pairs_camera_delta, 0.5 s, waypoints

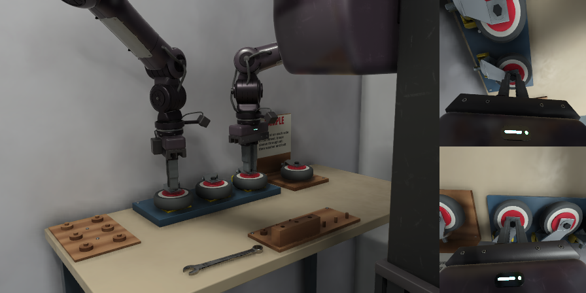R 83 56 1130, 3 98 20, -74 16 -65, 12. L -114 88 994, 3 98 21, 33 18 -92, 11. Base. Camera 1202, -3 -98 -20

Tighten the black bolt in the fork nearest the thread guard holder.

R: position x=+0 y=+1 z=+1 rotation rx=+0.8 ry=+28.0 rz=+5.6 grip=+15 | L: position x=+0 y=+1 z=+0 rotation rx=+0.4 ry=+28.5 rz=+5.8 grip=+15 | base forward=+0 left=+0 turn_left=+0.0
